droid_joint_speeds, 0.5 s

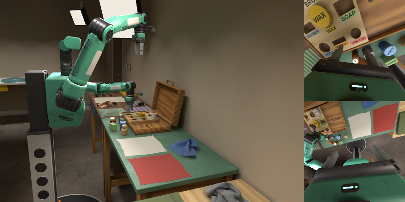R joints 156 9 -125 70 -25 102 -134, 499 -43 606, 0 0 -100, 0 -100 0, 110. L joints 60 58 -57 115 78 -102 20, 518 316 120, 0 0 -100, -50 -86 0, 70. Torso joints 649. Base. Camera 151 -1482 648, 29 93 -24, 96 -29 3

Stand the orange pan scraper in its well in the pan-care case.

[0.00, 0.00, 0.00, 0.00, 0.00, 0.00, 0.00, 0.00, -0.15, 0.38, 0.03, 0.60, 0.11, 0.15, -0.23, 0.36, 0.001, 0.000, 0.000, 0.000]
